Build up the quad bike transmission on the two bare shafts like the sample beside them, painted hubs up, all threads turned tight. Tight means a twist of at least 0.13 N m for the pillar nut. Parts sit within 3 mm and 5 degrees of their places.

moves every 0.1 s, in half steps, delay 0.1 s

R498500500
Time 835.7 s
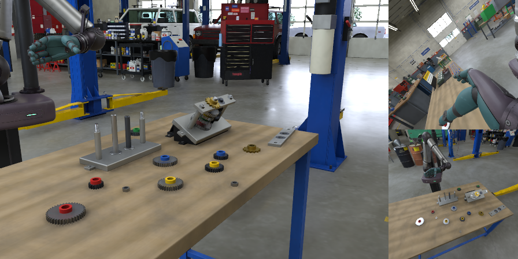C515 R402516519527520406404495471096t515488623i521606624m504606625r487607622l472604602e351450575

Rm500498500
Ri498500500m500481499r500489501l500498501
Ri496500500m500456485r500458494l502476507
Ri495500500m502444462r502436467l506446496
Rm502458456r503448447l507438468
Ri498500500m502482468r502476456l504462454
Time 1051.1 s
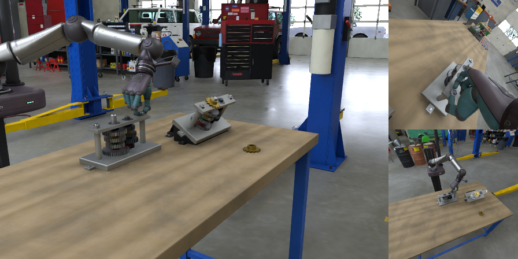C515 R457571549500600500462500408011t518529606i518564608m507544563r490541557l478541552e388503620

Ri499501500m500500507r500499503l501499505
R496500500500498500500t499500500m500500506r500499506
R496500500500490500500m500500506l500499503
R496498500500470500500r500500504l500500502
R498498498500432500500l500500502e469450537
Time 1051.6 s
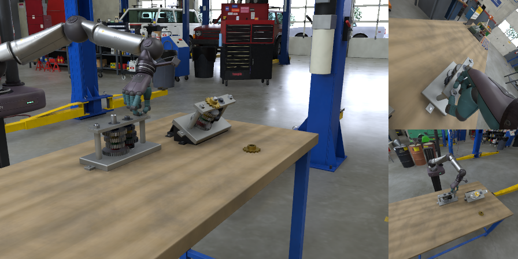C515 R457571549500600500465500406011t518529606i517565608m507543572r490540564l479539557e388501621

R498498498500396500500r500500502
R496498498500372500500l500500502
R496498498500364498500
R496498498498370498500
R498498500498378498500
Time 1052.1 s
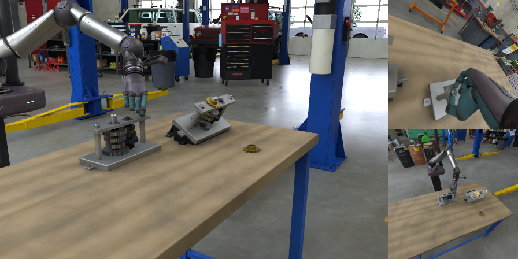C515 R456571549499600501541502409011t517529606i517565608m507543574r490540566l478539559e376480617

R500498502498388498500
R500496502498396498500
R502496502500402496500
R502496502500400498500
R500494500502398498500
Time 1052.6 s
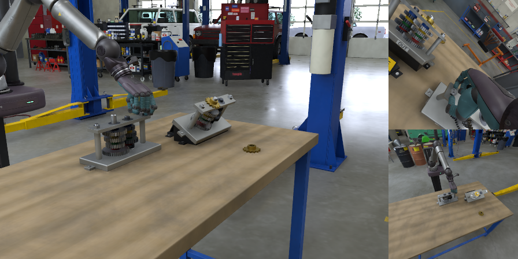C515 R457572549498600500594501465011t517529606i518565607m507543574r490540566l478539559e362469581

R500494498502398498500i500501502
R498492496502414496500
R498494496502434496500
R498496498502462498500
Ri500500499
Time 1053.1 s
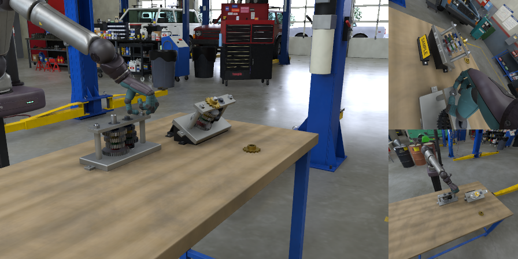C515 R457571549500600499596500526011t517529606i518566609m507543574r490540566l478539559e355478556

hold
Rt500505500i500494499
Ri500495500
Ri500495500
Rt500497500i501495500
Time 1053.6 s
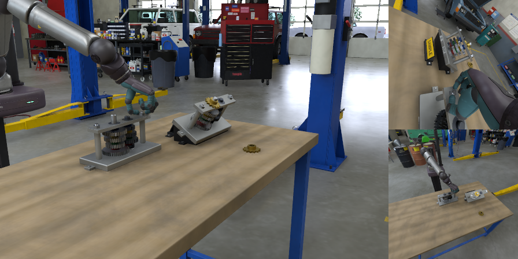C515 R457571549500600500595500531006t517532606i518561608m507543574r490540566l478539559e355479555

R498498500t500498500i500499500
Rt501506497i502493496m500500499r500501498l501500499
Rt501514494i502488492m500500497r500500497l501500497
Rt502517491i503484489
Rm500500497r500500497
R496498500500510498500t502518491i504482489m500500497r500500497l500500498
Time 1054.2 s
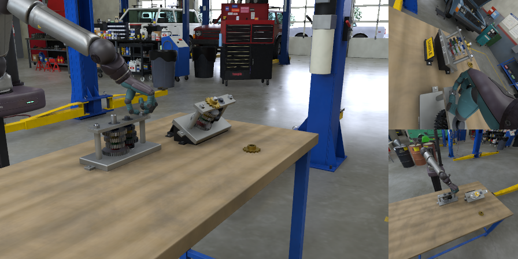C515 R457571549500600500595500530005t518532606i519560608m507543571r490540563l479539557e355479555

R496498502500524500500m500500497l500500498
R496500502500556500500m500500497r500500497l500500498
R496502502500586500500t502518490m500500497l500501498
R496502502500602500500m500500497r500500497l500501498
R496502502500602500500
